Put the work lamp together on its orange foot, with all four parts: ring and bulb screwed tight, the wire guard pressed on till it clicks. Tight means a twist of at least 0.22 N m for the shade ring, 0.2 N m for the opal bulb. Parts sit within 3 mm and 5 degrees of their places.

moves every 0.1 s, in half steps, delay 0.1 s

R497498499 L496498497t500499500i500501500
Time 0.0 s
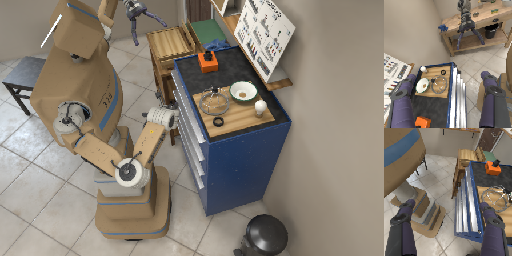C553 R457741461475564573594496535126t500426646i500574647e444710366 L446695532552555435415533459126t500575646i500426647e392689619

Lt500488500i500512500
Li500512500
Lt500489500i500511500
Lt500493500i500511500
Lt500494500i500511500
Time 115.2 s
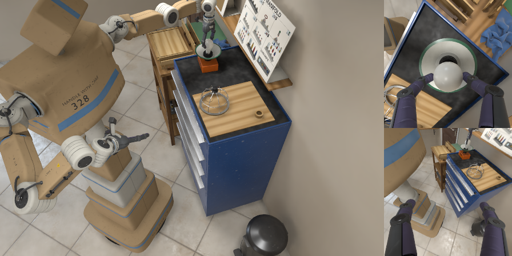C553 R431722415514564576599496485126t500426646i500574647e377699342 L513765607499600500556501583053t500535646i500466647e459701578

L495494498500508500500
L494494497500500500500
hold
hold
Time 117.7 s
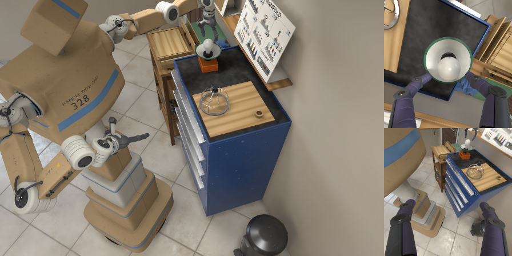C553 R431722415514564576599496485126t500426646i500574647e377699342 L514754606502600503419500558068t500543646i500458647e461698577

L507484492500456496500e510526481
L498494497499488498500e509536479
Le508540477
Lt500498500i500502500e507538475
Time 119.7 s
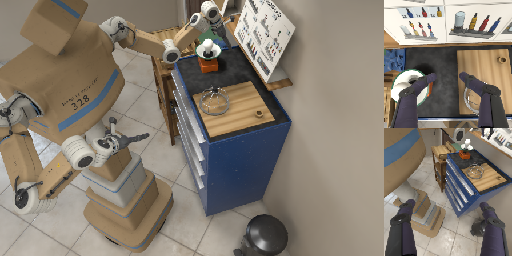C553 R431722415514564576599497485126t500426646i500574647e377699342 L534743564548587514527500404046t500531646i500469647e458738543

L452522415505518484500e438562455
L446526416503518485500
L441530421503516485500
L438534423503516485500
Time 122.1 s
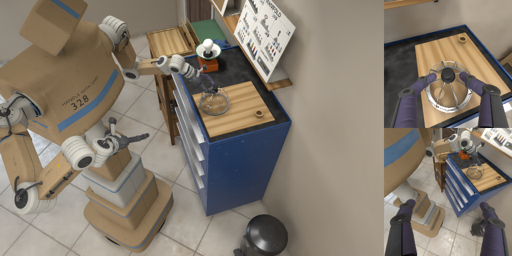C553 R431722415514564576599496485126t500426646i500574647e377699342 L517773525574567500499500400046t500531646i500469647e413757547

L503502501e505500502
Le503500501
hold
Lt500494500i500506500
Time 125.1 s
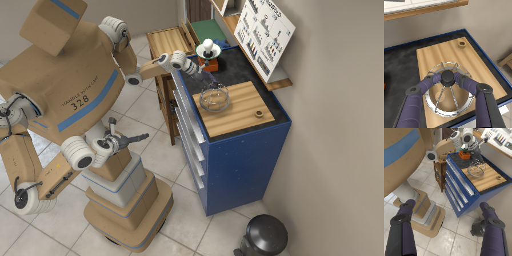C553 R431722415514564576599496485126t500426646i500574647e377699342 L519767525574567499499500400019t500517646i500482646e416759536

L501450527499488498500
L506436543500486500500
L507436558501484502500
L506438568500482500500
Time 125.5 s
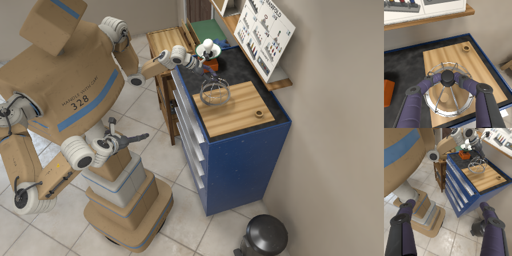C553 R431722415514564576599496485126t500426646i500574647e377699342 L520757532574567505507500400019t500517646i500482646e423758531

L505438578502482499500
L503444583502482499500
L503446583500482500500
L501448582500482500500
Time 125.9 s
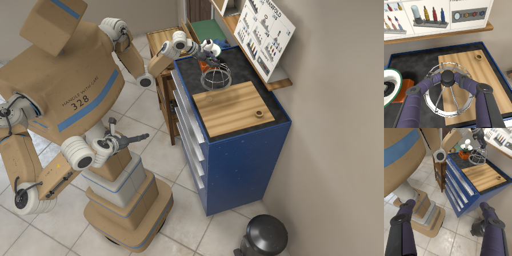C553 R431722415514564576599496485126t500426646i500574647e377699342 L521745548573566515520500402019t500517646i500482646e434755530

L499450583503482501500
L495454585503480501500
L493454585500480500500
L491456586500482500500
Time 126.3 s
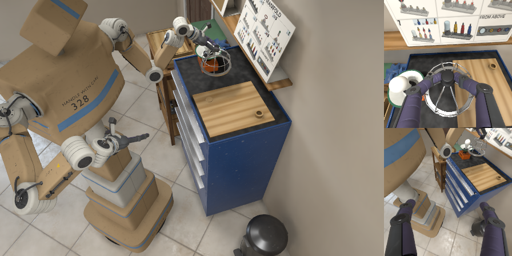C553 R431722415514564576599496485126t500426646i500574647e377699342 L521736566570567525533500406019t500517646i500482646e443750537

L488458585502482499500
L485460584502480499500
L484462585500478500500
L481466584500478500500
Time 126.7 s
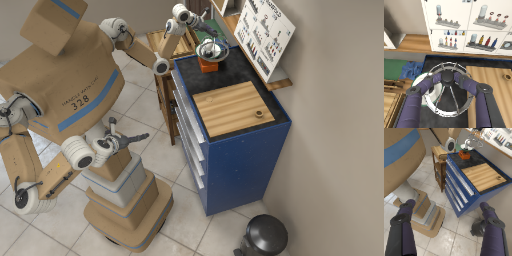C553 R431722415514564576599496485126t500426646i500574647e377699342 L518728585566567534546500411019t500517646i500482646e449744547

L478470583502480499500
L477476577502480499500
L476484564502480499500
L482496545502482499500
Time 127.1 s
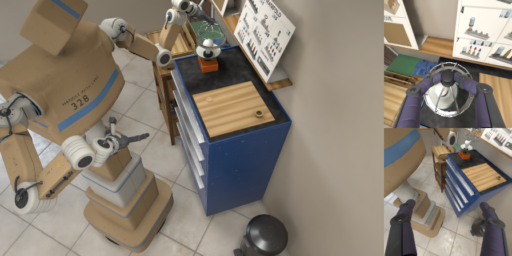C553 R431722415514564576599496485126t500426646i500574647e377699342 L514723604560567544560500420019t500517646i500482646e449740556

L486504524500486500500
L492502509500492500500
hold
hold
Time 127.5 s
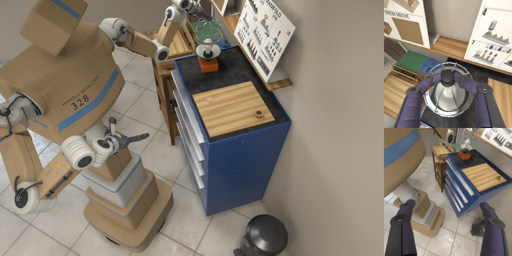C553 R431722415514564576599496485126t500426646i500574647e377699342 L512724607557567548565500424019t500517646i500482646e446740559

hold
hold
L495498498
L494498497
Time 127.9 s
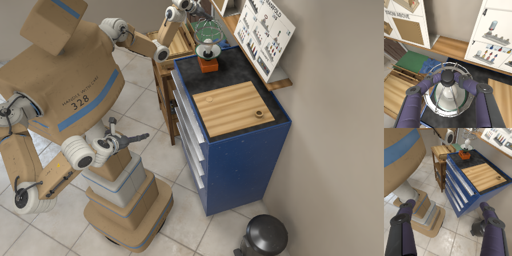C553 R431722415514564576599496485126t500426646i500574647e377699342 L512724607557567548565500424019t500517646i500482646e446740559

hold
hold
hold
L498516497
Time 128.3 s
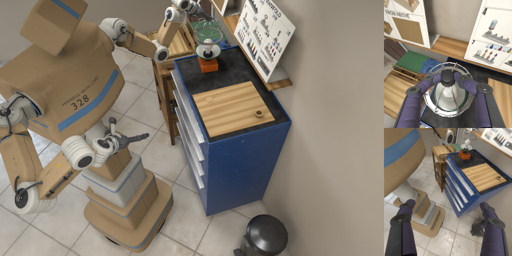C553 R431722415514564576599496485126t500426646i500574647e377699342 L512724607557567548565500424019t500517646i500482646e446741559

L498538492
L496554493
L497562495
L496562497
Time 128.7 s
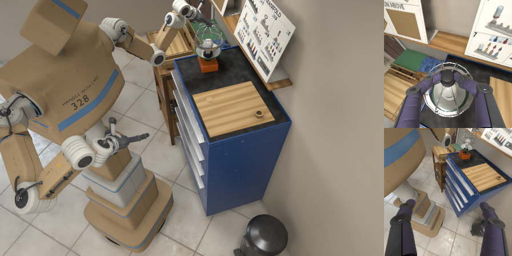C553 R431722415514564576599496485126t500426646i500574647e377699342 L512737606557567548565500424019t500517646i500482646e439746556

L496552497
L496540497
L496530500
L496522500
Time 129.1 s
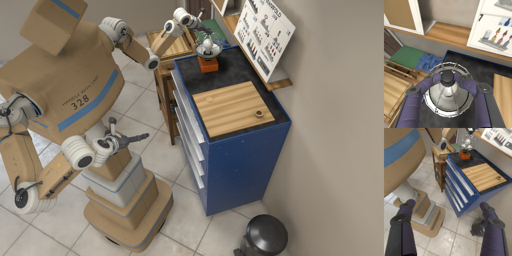C553 R431722415514564576599496485126t500426646i500574647e377699342 L512745606557567548565500424019t500517646i500482646e433750554

L497516499
L496510497
L495508498
hold
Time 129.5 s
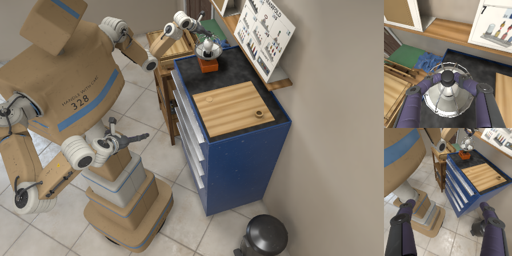C553 R431722415514564576599496485126t500426646i500574647e377699342 L512748606557566549565500424019t500517646i500482646e431751554

L495506498
L496506497
hold
hold
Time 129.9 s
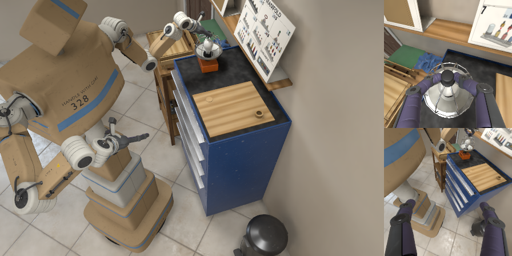C553 R431722415514564576599496485126t500426646i500574647e377699342 L512748606557566549565500424019t500517646i500482646e430751554

L495502498
L495496498
L495494498
L495492498
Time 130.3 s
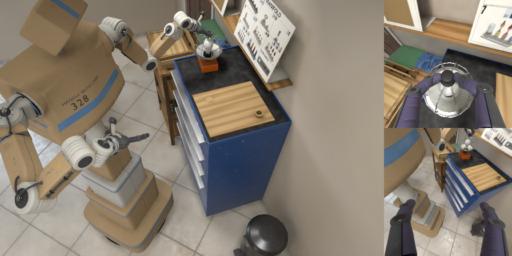C553 R431722415514564576599497485126t500426646i500574647e377699342 L512748606557567548565500424019t500517646i500482646e431751554

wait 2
Lt500487495i500519492
Lt500499500i500501500
Lt500502500i500498500
Lt500504500i500496500
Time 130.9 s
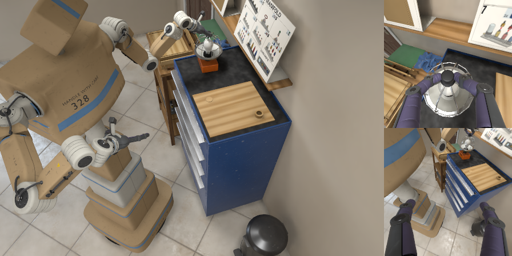C553 R431722415514564576599496485126t500426646i500574647e377699342 L512748606557567548565500424023t500519646i500480647e431751554

L497496499t500507499i500493499
Lt500507500
Lt500504500i500496500
hold
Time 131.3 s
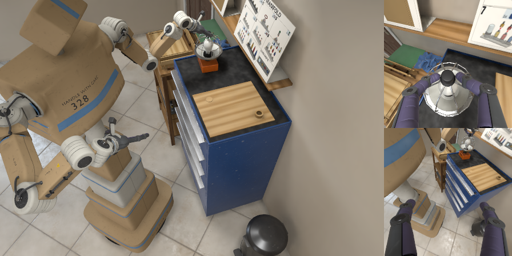C553 R431722415514564576599496485126t500426646i500574647e377699342 L512748606557567548565500424035t500526646i500474646e431751554

L489486492t500507500i500493500
L474470482
L461454472e503502494
L454444464e510500494
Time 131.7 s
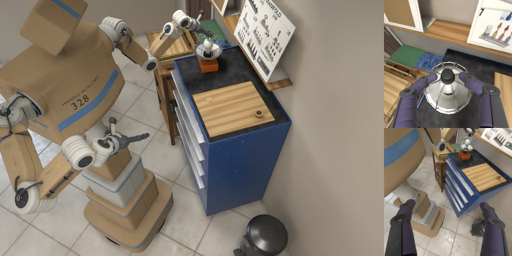C553 R431722415514564576599496485126t500426646i500574647e377699342 L509744603557567548565500424047t500532646i500469646e431751553

L454442464e512496498
L458448466e514492501
L465458474e514492504
L474468482e515492506
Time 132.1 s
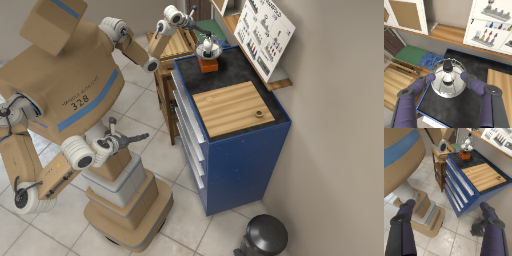C553 R431722415514564576599496485126t500426646i500574647e377699342 L500732595557566549565500424050t500533646i500467646e433751552

L484478488e512494505
hold
L495494498
L496496500
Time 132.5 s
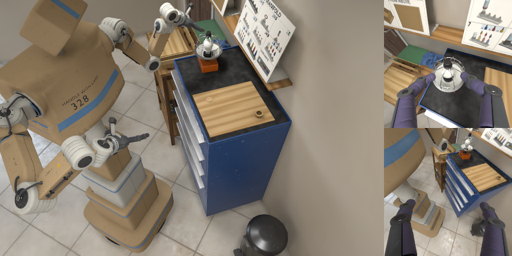C553 R431722415514564576599496485126t500426646i500574647e377699342 L498730593557567548565500424050t500533646i500467646e435750552

hold
hold
hold
hold
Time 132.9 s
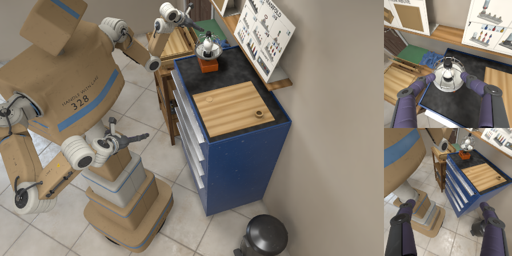C553 R431722415514564576599496485126t500426646i500574647e377699342 L498730594557567548565500424050t500533646i500467646e435750552

hold
hold
hold
hold
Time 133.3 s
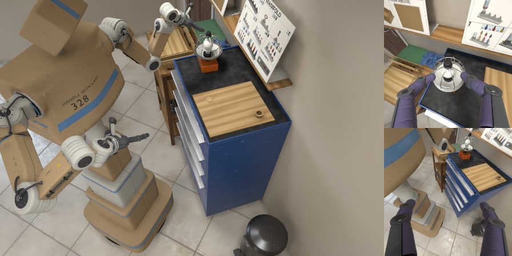C553 R431722415514564576599496485126t500426646i500574647e377699342 L498730594557567548565500424050t500533646i500467646e435750552

done
